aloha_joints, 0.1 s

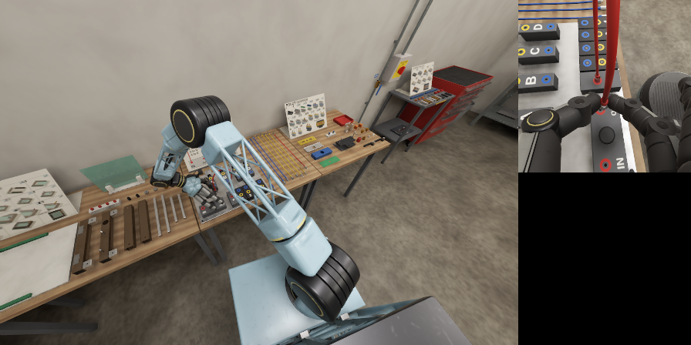R joints -26 55 17 92 -49 77 -112, 635 250 1038, 2 -71 -71, -100 -4 0, 5, tips 0 -16 175, 30 101 174, 0 13 177, -30 94 176. Torso joints 687. Base. Head -17 49. Camera 15 180 1836, 63 -20 -75, -30 -96 0
[-0.460, 0.956, 0.294, 1.610, -0.853, 1.337, -1.947, 0.03, 0.000, -0.016, 0.175, 0.030, 0.101, 0.174, 0.000, 0.013, 0.177, -0.030, 0.094, 0.176, 0.687, 0.000, 0.000, 0.000, -0.301, 0.850]

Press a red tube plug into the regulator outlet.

[-0.457, 0.993, 0.278, 1.619, -0.878, 1.290, -1.923, 0.00, 0.000, 0.006, 0.165, 0.030, 0.100, 0.174, 0.000, -0.020, 0.160, -0.030, 0.094, 0.176, 0.687, 0.000, 0.000, 0.000, -0.298, 0.850]
